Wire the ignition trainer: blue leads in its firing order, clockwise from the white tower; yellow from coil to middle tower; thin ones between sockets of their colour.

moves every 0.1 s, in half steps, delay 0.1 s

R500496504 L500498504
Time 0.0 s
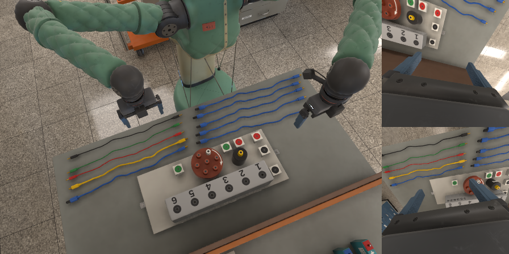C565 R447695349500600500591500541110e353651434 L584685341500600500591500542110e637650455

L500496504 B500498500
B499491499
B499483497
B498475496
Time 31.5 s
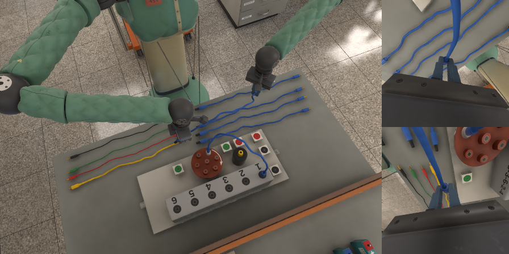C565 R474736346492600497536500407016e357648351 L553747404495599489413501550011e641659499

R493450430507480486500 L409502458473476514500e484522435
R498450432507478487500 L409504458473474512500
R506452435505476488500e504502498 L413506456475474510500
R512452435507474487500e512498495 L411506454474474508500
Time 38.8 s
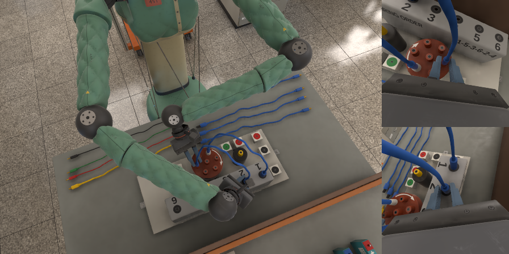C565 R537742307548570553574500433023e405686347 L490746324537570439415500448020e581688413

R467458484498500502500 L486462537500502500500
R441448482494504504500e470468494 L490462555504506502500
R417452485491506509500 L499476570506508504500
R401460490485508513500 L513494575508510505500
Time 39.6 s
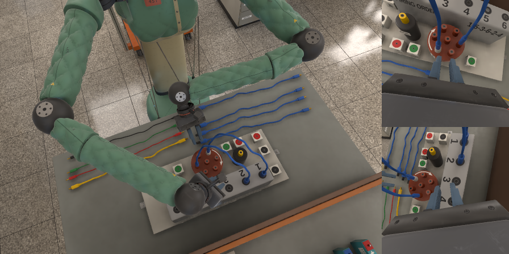C565 R508729302541583538568500427023e376670346 L493742347526577442409501459020e595686423

R391484511480514527500 L557540580518522507500e576508581
R395486517480514527500 L561540578518522505500e572502583
R397488521480516529500 L567540580522524505500e572496589
R406488526482516529500 L569534578524526504500e568490592
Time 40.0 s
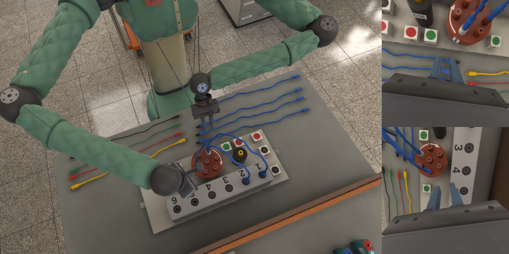C565 R483726304527594520559499419023e355658351 L505752364513586450403500475020e612687441

R414492530482514529500 L573534579524526504500e562488594
R424496537484512529500 L577530577524526502500e558478592
R437498544486512529500 L581522575526528502500
R453500551488512527500 L581514571526528500500
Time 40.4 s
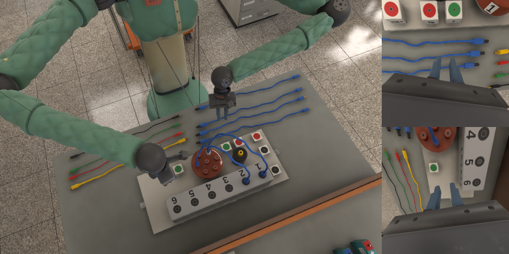C565 R464725310508600504550499413023e343648355 L520759381502594465400500495020e626683462

R466502556488512525500e510474499 L583508569526528498500
R480506561489508523500 L580502563526528496500
R492508565491508521507 L582494559526528494507e524466559
R506512568493506518500 L582490553524528494500e520466553
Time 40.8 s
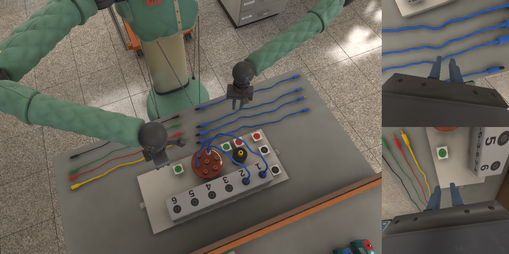C565 R456726322490599494543499410023e342642357 L538761396498599484401500516020e636677481

R515512571493506518500 L584486551526528492500e517470549
R521514573495504516500 L581484547525528490500e510478535
R531516574495504514500 L581482545523528488500e508480532
R537520574495504514500 L581480541523528488500e508476528
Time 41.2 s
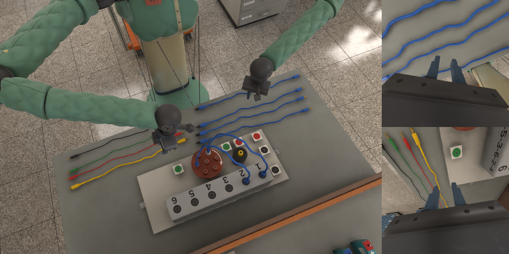C565 R459729337476597490539500408030e350640354 L557759407501600502407500537027e640670494

R541522575495502516500 L585478538523528486500
R547528573495500516500 L587480536523528484500
R551528569493500514500 L582484533521528485500
R555530567493500516500 L584486529521528483500
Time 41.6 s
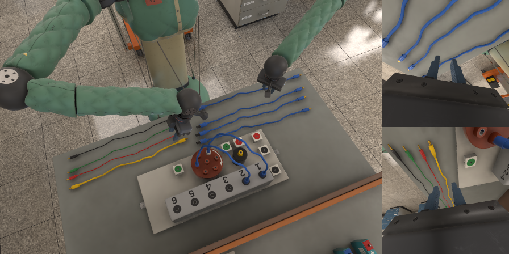C565 R468735353465593486537500407030e369640349 L575756416512598518417500556027e641665503

R557534566493500516500 L584488527521528481500e500488502
R558536560493500516500 L580492523519528481500e500488498
R556538554493500518500e630526497 L575494519519528479500e500492498
R553540551493500518500e629528504 L573498517517528477500e502498494
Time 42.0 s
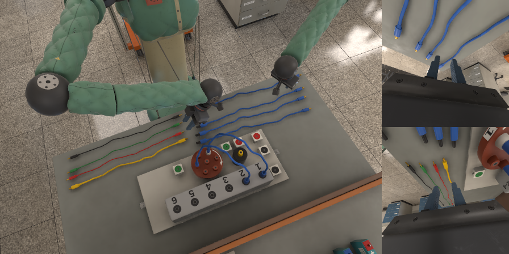C565 R481742366454587481537500407030e394643346 L594754421528592527431500572027e642662507

R551538545493500516500 L565502514515528477500e499498490
R543540537493500516500 L555508512515528477500e499502484
R536538530493500516500 L545510509513526477500e497502478
R526534522495500514500 L530512504511524479500
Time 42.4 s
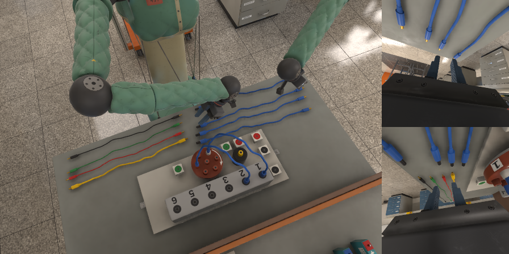C565 R492751376442578477537500407030e420649348 L609755424549582530447500585027e642661508

R515526513497500510500e569512517 L516510503509520481500
R506518506496502506500e555490516 L506508502507516486500
R502512506496502504500e547492515 L502506500503512490500
Re525498508 L498504502502506494500
